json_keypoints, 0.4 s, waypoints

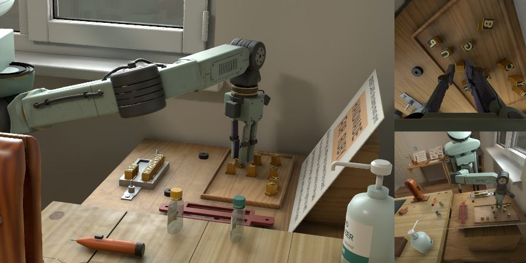R 762 119 41, 0 0 -100, 68 -73 0, 24. Base. Camera 635 -1395 585, 1 95 -31, 100 0 4
{"arm": {"points": [761.6, 119.7, 161.3, 746.8, 135.5, 41.2, 776.6, 103.4, 41.3]}, "base": [0.0, 0.0, 0.000]}

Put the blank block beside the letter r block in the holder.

{"arm": {"points": [762.5, 119.6, 155.7, 748.1, 135.3, 35.6, 777.5, 103.6, 35.7]}, "base": [-0.1, -0.2, 0.000]}
